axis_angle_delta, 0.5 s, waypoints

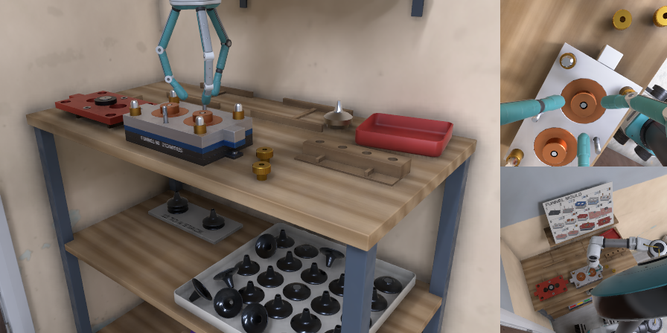R 499 -30 100, 0 0 -100, -99 -13 0, 49, tips 0 -32 199, 26 15 199, -26 15 199. Base. Camera 12 -693 311, 62 68 -39, 74 -68 -2

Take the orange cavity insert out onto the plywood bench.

position: 0.0 0.0 0.0; rotation: -0.87 -0.49 -0.08 0.1; gripper: 5.0; thumb: 0.0 0.0 0.0; index: 0.1 0.1 0.1; middle: -0.1 0.0 0.1
base: 0.0 0.0 0.0
